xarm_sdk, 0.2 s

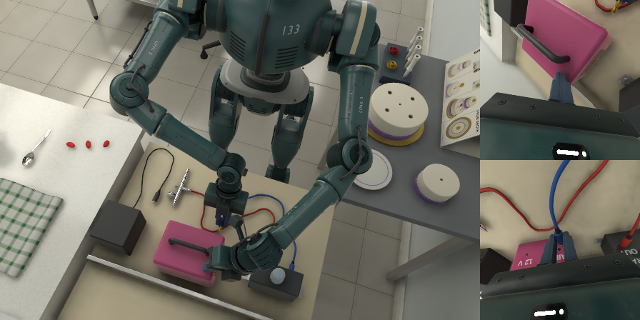R 488 3 61, 34 -1 -94, 0 100 -1, 13. L 637 10 130, 14 -57 -81, -18 79 -59, 0. Base. Camera 827 100 1071, -47 -9 -88, -26 96 4
right.set_servo_cartesian([488.4, 2.8, 61.4, -179.6, 20.1, -179.9])
right.set_gripper_position(103)
left.set_servo_cartesian([636.5, 9.8, 129.9, -143.7, 0.5, -166.5])
left.set_gripper_position(0)
base.move(0.0, 0.0, 0.0)

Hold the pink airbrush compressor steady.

right.set_servo_cartesian([490.9, 2.4, 60.5, -179.6, 19.9, -179.9])
right.set_gripper_position(0)
left.set_servo_cartesian([637.5, 10.0, 111.1, -145.0, 0.3, -166.4])
left.set_gripper_position(1)
